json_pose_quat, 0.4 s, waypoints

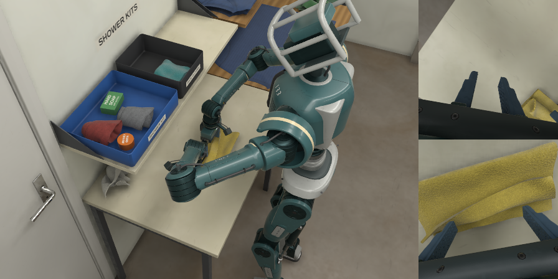R 398 -37 826, -1 2 -100, 0 100 2, 110. L 372 240 899, 15 9 -99, 47 -88 -1, 36. Base. Camera -107 1062 2255, 28 -59 -76, -91 -41 -1
{"right": {"position": [0.398, -0.037, 0.826], "rotation": [0.003, 0.000, -1.000, -0.009], "gripper": 0.110}, "left": {"position": [0.372, 0.240, 0.899], "rotation": [0.025, -0.967, -0.240, -0.082], "gripper": 0.036}, "base": [0.000, 0.000, 0.000]}

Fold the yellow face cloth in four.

{"right": {"position": [0.389, -0.033, 0.847], "rotation": [0.004, 0.000, -1.000, -0.005]}, "left": {"position": [0.373, 0.240, 0.899]}}
